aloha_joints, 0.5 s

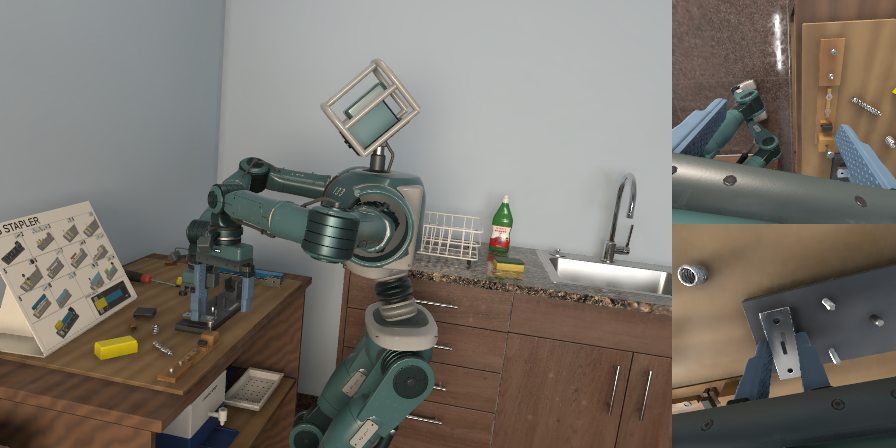R joints 99 0 -117 81 -76 65 -90, 446 52 50, 0 0 -100, -26 -97 -1, 25. L joints 115 73 -108 126 -81 91 -69, 353 297 179, 0 -1 -100, 86 -51 0, 110. Torso joints 386. Base. Camera 185 1453 577, -4 -98 -19, -100 3 9
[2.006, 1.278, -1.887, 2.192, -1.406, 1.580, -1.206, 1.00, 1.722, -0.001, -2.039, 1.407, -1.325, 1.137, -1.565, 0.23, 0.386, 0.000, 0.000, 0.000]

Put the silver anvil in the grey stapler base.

[2.006, 1.278, -1.887, 2.193, -1.406, 1.580, -1.206, 1.00, 1.700, -0.014, -2.044, 1.375, -1.325, 1.139, -1.581, 0.00, 0.386, 0.000, 0.000, 0.000]
